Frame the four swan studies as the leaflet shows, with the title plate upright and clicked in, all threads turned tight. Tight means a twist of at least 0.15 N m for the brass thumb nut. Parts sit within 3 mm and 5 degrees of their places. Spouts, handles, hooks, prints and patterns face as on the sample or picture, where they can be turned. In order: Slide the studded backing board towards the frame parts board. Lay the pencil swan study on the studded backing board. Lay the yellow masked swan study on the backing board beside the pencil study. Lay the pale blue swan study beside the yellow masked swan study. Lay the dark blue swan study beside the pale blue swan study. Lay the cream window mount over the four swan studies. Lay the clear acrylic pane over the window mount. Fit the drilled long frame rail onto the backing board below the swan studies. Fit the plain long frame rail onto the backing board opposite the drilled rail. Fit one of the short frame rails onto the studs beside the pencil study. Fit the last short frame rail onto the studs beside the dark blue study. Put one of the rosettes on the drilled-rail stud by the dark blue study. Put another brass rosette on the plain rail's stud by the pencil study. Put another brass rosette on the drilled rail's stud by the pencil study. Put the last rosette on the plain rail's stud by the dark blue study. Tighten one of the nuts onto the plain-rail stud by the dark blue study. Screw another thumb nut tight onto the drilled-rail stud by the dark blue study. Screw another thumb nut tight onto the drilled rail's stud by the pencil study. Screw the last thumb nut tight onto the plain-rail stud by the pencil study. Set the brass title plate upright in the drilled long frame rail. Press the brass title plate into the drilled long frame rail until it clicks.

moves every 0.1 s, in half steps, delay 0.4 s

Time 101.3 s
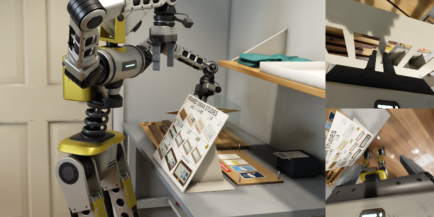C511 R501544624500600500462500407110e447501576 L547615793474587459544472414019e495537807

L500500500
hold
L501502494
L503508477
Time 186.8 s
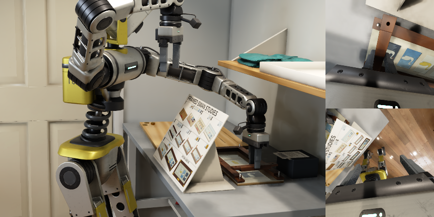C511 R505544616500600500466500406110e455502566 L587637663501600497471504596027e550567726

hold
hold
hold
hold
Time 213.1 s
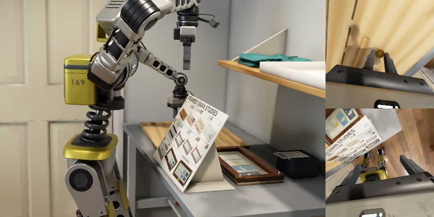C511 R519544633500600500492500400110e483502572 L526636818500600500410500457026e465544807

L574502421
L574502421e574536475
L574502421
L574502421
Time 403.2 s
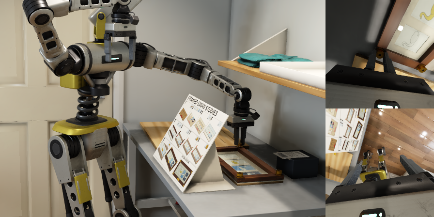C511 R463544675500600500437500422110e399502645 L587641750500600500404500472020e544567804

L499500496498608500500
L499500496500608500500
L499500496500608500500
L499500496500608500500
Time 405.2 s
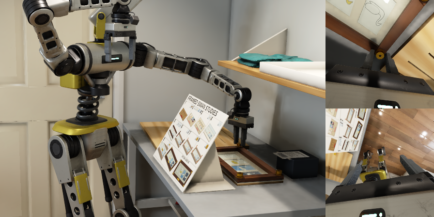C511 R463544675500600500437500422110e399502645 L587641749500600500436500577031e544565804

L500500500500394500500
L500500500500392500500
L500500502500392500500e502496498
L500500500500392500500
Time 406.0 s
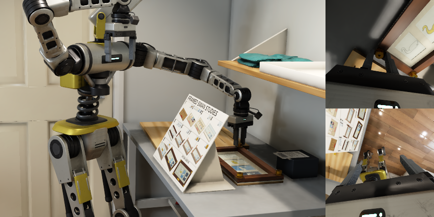C511 R463544675500600500437500422110e399502645 L587641750500600500425500433031e544566804

L500500500500392500500
L500500500500392500500
L500500500500392500500
L500500500500392500500
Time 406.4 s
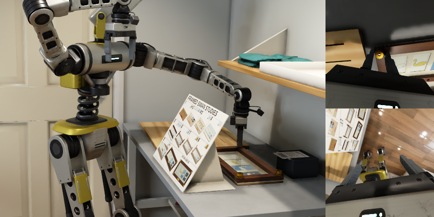C511 R463544675500600500437500422110e399502645 L587641750500600500497500400031e544567804

L500500500500392500500
L500500500500392500500
L500500500500400500500
L500500500500438500500e502494498
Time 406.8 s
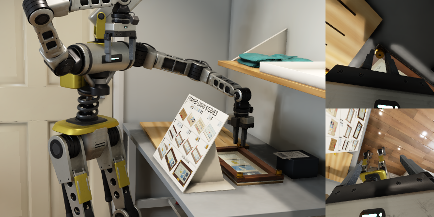C511 R463544675500600500437500422110e399502645 L587641750500600500570500428031e544568804

L500500500500478500500
hold
hold
L500500500500544500481
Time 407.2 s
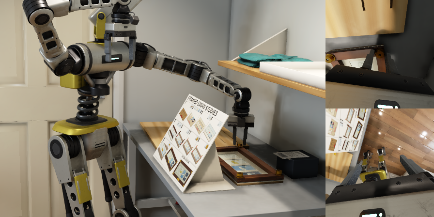C511 R463544675500600500437500422110e399502645 L587641750500600500600500495031e543569804

L500500500500590500500
L500500500500608500500
L500500500500608500500
L500500500500608500500
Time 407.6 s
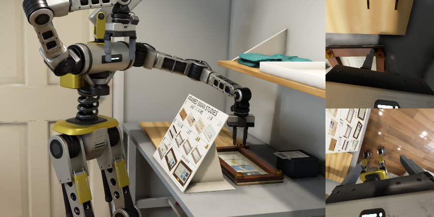C511 R463544675500600500437500422110e399502645 L587641750500600500600500495031e544568804

L500500498500608500500
L500500498500608500500
L500500498500608500500
L500500498500608500500
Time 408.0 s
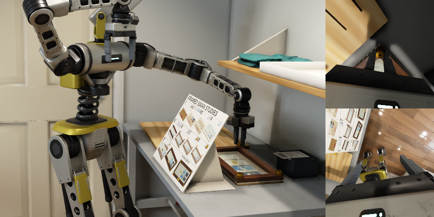C511 R463544675500600500437500422110e399502645 L587641750500600500567500426022e544568804

L500500498500608500500
L500500498500608500500
L500500498500608500500
L501500496500608500500
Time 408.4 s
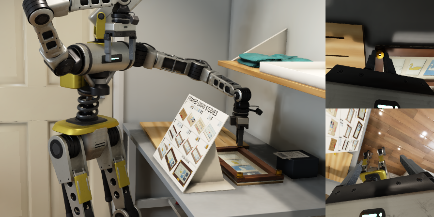C511 R463544675500600500437500422110e399502645 L587641750500600500493500400022e544567804

L501500496500608498500
L501500496500608498500
L501500496500608500500
L499500496500608500500
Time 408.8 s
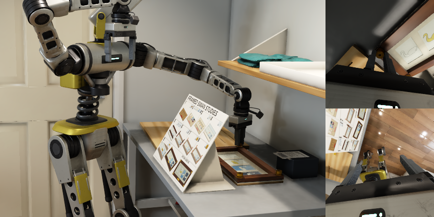C511 R463544675500600500437500422110e399502645 L587641750500600500423500436022e544567804

L499500496498608500500e502492500
L499500496498608500500
L499500496500608500500
L499500496500608500500
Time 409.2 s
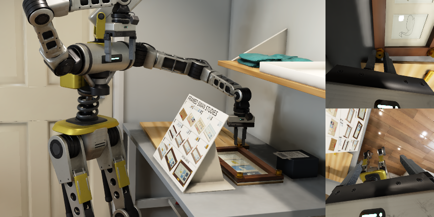C511 R463544675500600500437500422110e399502645 L587641750500600501401500511022e544567804

L499500496500610500500
L498500498500610500500
L498500498500608500500
L498500498500608500500
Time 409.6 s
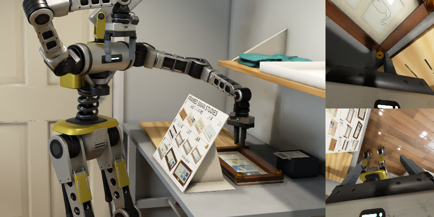C511 R463544675500600500437500422110e399502645 L587641750500600500439500579022e544565804

L498500498500600500500
L498500498500564500500
L498500498500516500510
L498500498500458500509
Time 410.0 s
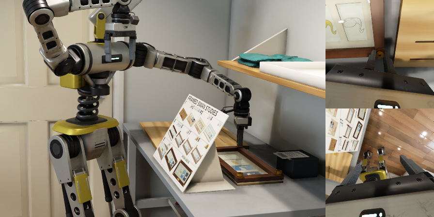C511 R463544675500600500437500422110e399502645 L587641750500600500515500599022e544565804

L498500500500414502500
L500502502500396502500
L500500502500392500500e502496498
L500500500500392500500
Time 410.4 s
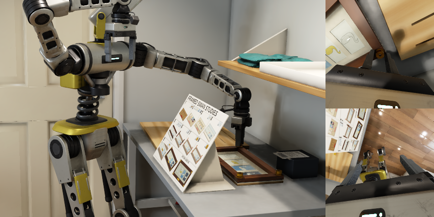C511 R463544675500600500437500422110e399502645 L587641749500600500546500589032e544565804

L500500500500392500500
L500500500500392500500
L500500500500392500500
L500500500500392500500
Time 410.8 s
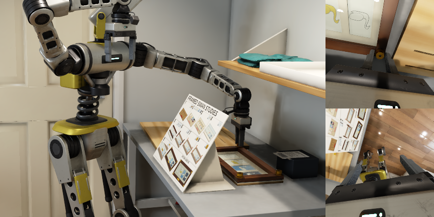C511 R463544675500600500437500422110e399502645 L587641749500600500471500596031e544565804

L500500500500392500500
L500500500500392500500
L500500500500392500500
L500500500500394500500
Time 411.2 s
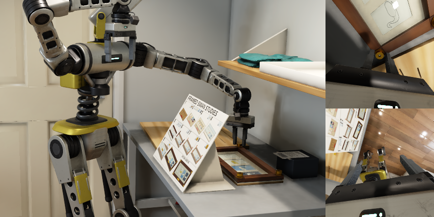C511 R463544675500600500437500422110e399502645 L587641750500600500411500546031e544566804

L500500500498394500500
L500500500498392500500
L500500500500392500500e503498496
L500500500500392500500
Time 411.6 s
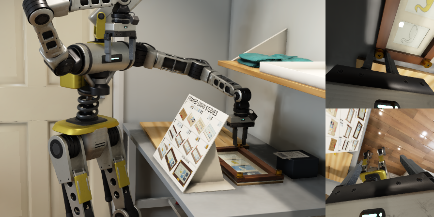C511 R463544675500600500437500422110e399502645 L587641750500600500405500468031e544566804

L500500500500392500500
L500500500500392502500
L500500500500392502500
L500500500500392500500
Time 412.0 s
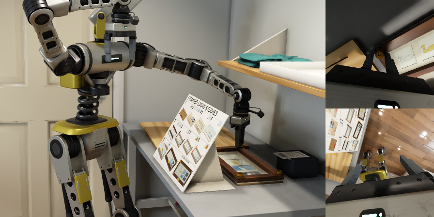C511 R463544675500600500437500422110e399502645 L587641750500600500457500410031e544567804

L500500500500392500500
L500500500500392500500
L500500500500392500500
L500500500500392500500
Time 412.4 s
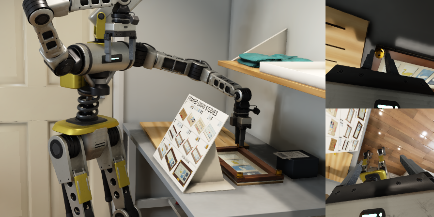C511 R463544675500600500437500422110e399502645 L587641749500600500536500407031e544568804

L500500500500400500500e502494498
L500500500500438500500
L500500500500478500500
L500500500500496500500
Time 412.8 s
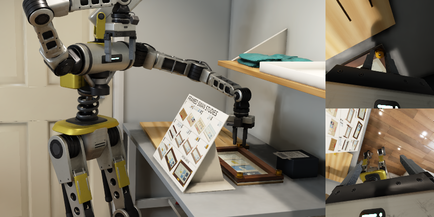C511 R463544675500600500437500422110e399502645 L587641750500600500592500462031e543569804

hold
hold
L500500500500546500481
L500500500500590500500
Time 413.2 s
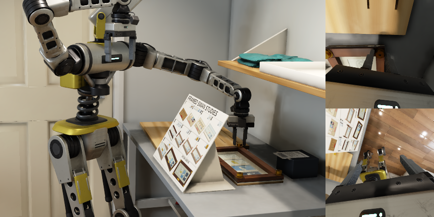C511 R463544675500600500437500422110e399502645 L587641750500600500600500499031e544568804

L500500500500606500500
L500500500500608500500
L500500500500608500500
L500500500500608500500
L502500498500608500500
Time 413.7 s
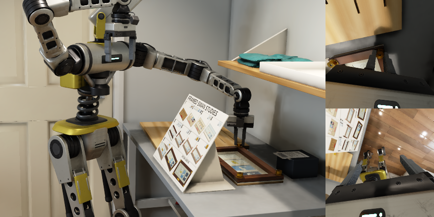C511 R463544675500600500437500422110e399502645 L587641750500600500594500467020e544568804

L502500498500608500500
L500500498500608498500
L500500498500608498500
L500500498500608500500
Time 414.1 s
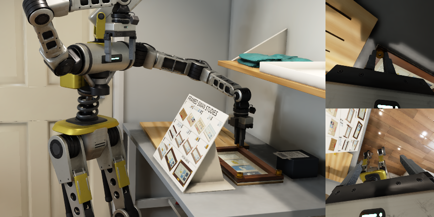C511 R463544675500600500437500422110e399502645 L587641750500600500542500409020e544567804

L500500498500608500500
L500500498500608500500
L501500496500608500500
L501500496500608500500
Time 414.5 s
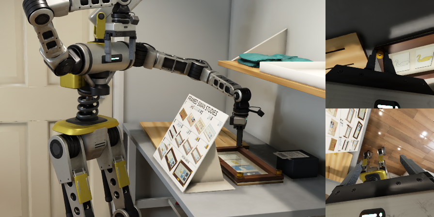C511 R463544675500600500437500422110e399502645 L587641750500600500463500407020e544567804

L499500496500608500500
L499500496500608500500
L499500496500608500500
L499500496498608500500e502492498
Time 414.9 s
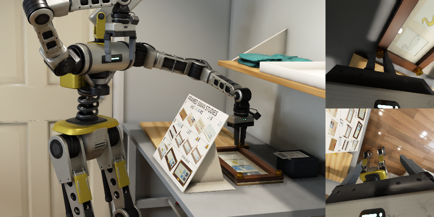C511 R463544675500600500437500422110e399502645 L587641750500600500408500462020e544567804

L499500496498610500500
L499500496500610500500
L496500497500608500500
L496500497500608500500
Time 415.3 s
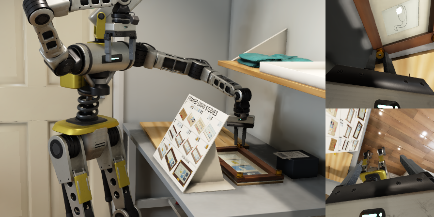C511 R463544675500600500437500422110e399502645 L587641750500600501408500540020e544566804

L496500497500608500500
L498500498500608500500
L498500498500600500500
L498500498500564500500
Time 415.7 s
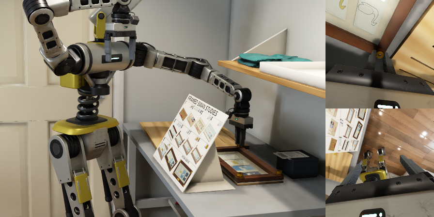C511 R463544675500600500437500422110e399502645 L588641750500600500466500594020e544565804

L498500500500516500511
L498500500500460502500
L498500500500418502500
L500500500500398500500
